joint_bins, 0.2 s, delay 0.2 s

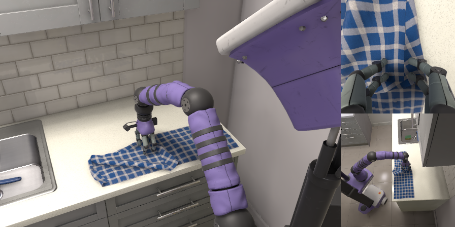R joints 64 42 18 79 -13 62 15, 406 -458 927, 0 0 -100, 52 -85 0, 43, tips 18 -30 147, 18 29 147, -18 30 147, -18 -30 146. Torso joints 501. Camera 168 629 1860, 10 -82 -57, -99 -12 0

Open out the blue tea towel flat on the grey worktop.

128 128 128 128 128 128 128 55 128 130 128 128 126 128 128 126 128 128 130 128 128
